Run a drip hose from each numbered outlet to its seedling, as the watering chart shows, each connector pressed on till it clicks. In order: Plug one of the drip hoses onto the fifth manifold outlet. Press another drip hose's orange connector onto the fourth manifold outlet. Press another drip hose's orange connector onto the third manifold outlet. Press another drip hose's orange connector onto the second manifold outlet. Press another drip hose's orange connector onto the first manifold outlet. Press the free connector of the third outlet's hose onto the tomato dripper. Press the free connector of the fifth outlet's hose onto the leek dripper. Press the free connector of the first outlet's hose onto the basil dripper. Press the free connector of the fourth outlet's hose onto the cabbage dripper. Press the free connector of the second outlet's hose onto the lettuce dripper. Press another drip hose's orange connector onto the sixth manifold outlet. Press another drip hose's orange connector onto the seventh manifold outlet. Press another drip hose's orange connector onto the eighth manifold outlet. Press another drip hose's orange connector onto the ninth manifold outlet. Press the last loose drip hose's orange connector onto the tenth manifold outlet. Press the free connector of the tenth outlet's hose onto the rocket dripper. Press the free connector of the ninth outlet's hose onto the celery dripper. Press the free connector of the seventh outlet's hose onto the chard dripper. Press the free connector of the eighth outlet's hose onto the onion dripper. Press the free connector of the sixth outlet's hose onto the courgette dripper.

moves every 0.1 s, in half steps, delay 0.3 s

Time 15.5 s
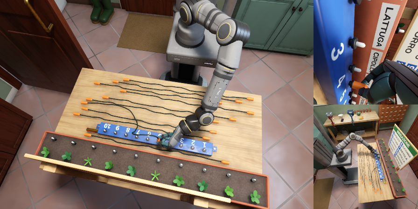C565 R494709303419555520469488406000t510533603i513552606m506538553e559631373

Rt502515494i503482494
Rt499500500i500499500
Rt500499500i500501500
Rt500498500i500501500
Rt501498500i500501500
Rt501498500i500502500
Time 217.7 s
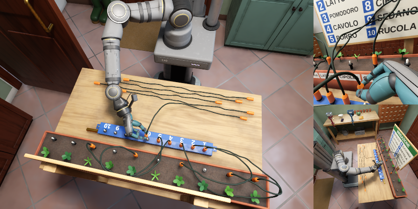C565 R479699305577557473469498405003t513528604i513550606m506538552e456642414

hold
hold
R499512502495500484500
R499524502490500472500
R499536502489500474500
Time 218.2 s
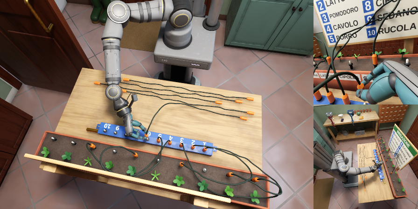C565 R479699305577557473469498405003t513528604i513550606m506538552e456642414

R500536500494500486500
R500532500
R500524500
R500514500
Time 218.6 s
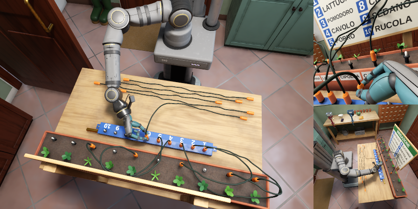C565 R479703306584546471469497405003t513528604i513550606m506538552e455651415

hold
hold
hold
hold
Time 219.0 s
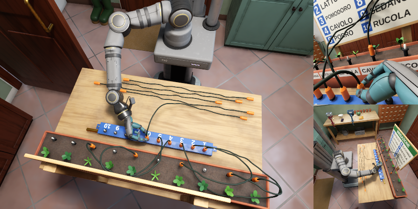C565 R479706306584545471468497405003t513528604i513550606m506538552e455655415

hold
R502512501492500503500t502514496i503487495m500500501
R501522503487500504500t502515495i503486494
R500532504484500505500t502517494i503484494
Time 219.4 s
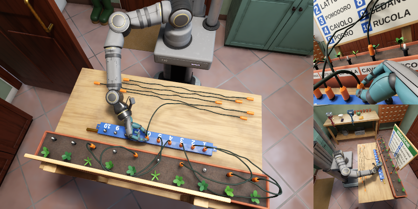C565 R479707306584545471468497405003t513528604i513550606m506538552e455655415

R500534504484500505500t500519492i502481492
R501530503t499522491i502478490
R502524501496500503500t499524489i503474486
R503508499509500500500t500525488i504470484
